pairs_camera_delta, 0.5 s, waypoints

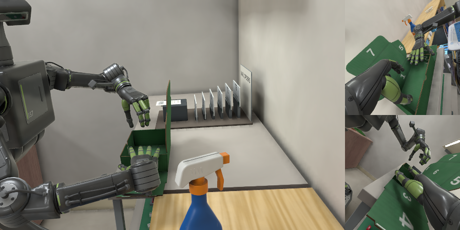R -96 201 946, 0 68 74, -15 -73 67, 50, tips 69 88 86, 35 149 89, 5 156 99, -23 148 93, -51 126 78. L -122 30 1089, 24 97 8, -60 8 79, 73, tips 15 -2 124, 23 -90 126, 6 -91 125, -10 -40 66, -21 -39 59. Base. Camera 1272, -7 -95 -29

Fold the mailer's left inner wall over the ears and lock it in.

R: position x=+0 y=+8 z=+1 rotation rx=-1.0 ry=-0.3 rz=+1.5 grip=-1 thumb thumb_x=+0 thumb_y=-1 thumb_z=+0 index index_x=+1 index_y=+1 index_z=-3 middle middle_x=+0 middle_y=+1 middle_z=-1 ring ring_x=+0 ring_y=-1 ring_z=+0 little little_x=-1 little_y=-1 little_z=+0 | L: position x=+32 y=+78 z=-3 rotation rx=+11.2 ry=-5.4 rz=+9.3 grip=-1 thumb thumb_x=+0 thumb_y=+0 thumb_z=+0 index index_x=+1 index_y=+0 index_z=+0 middle middle_x=+0 middle_y=+0 middle_z=-1 ring ring_x=+0 ring_y=-1 ring_z=-1 little little_x=-1 little_y=+0 little_z=-1
